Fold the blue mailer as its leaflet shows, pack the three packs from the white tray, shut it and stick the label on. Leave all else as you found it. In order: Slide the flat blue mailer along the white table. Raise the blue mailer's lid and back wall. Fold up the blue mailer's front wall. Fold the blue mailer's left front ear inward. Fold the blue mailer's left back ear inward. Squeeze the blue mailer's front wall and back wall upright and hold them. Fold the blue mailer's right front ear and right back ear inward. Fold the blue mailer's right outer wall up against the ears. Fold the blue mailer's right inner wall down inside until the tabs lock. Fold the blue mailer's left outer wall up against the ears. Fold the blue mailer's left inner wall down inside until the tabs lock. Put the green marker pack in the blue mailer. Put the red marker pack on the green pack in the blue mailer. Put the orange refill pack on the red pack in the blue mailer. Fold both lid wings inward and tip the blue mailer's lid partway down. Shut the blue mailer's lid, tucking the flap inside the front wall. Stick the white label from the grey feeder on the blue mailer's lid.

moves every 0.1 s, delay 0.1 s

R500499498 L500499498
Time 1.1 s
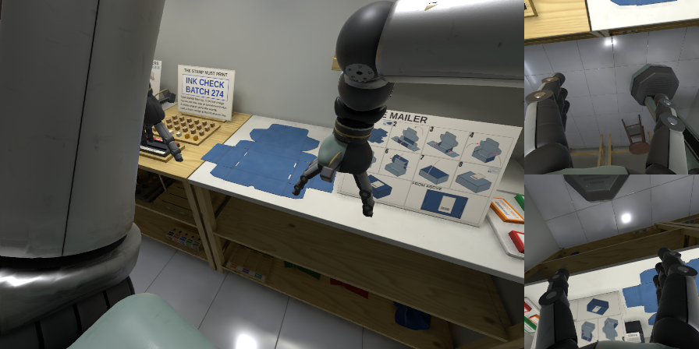C540 R537581328500600500415500553126t500425645i523574647m500574647r477574647e573499261 L427580372500600499585499447126t500576645i523426647m500426647r477426647e471485309 E532540

R500497498 L500497498
R501493499e499495501 L500492499e499494502
R501487499e500488502 L501486499e500487502
R500481498e500482502 L501480498e500482502
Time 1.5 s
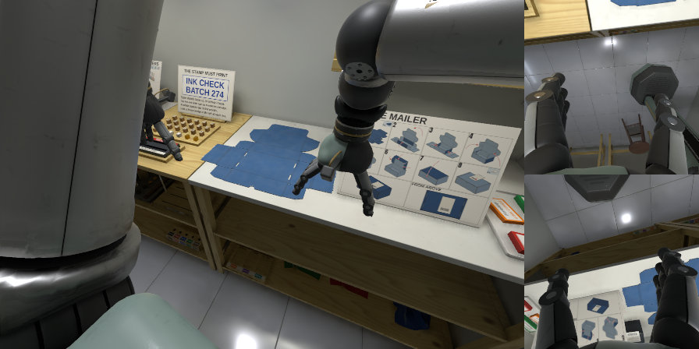C540 R537581328500600500415500553126t500425645i523574647m500574647r477574647e573499261 L427580372500600499585499447126t500576645i523426647m500426647r477426647e471486309 E532540

R500476498e498480501 L500476498e499480501
R501473498e497478500 L500473498e498479500
R500474499e497478500 L500474499e498479500
R500478499e498480501 L500477499e499480501
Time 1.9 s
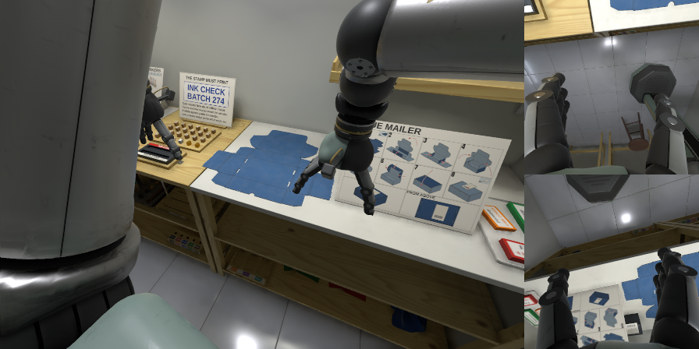C540 R537580328500600500416500553126t500425645i523574647m500574647r477574647e572498261 L427579372500600499585499447126t500576645i523426647m500426647r477426647e471485309 E532540

R500479498e499481501 L501479498e499481502
R501481498e499482502 L501481498e500482502
R501480498e499481501 L500480498e500481502
R500480498e499481502 L500479498e499481502
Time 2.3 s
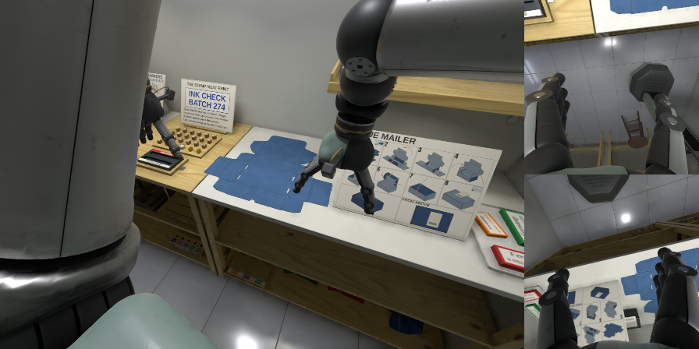C540 R538579328500600500415500553126t500425645i523574647m500574647r477574647e572499261 L427578372500600499585499447126t500576645i523426647m500426647r477426647e471486308 E532540

R500479498e499481502 L500479498e499481502
R500479498e499481501 L500479499e499481502
R500479499e498481501 L500479499e499481502
R501481499e499482502 L501480498e500481502
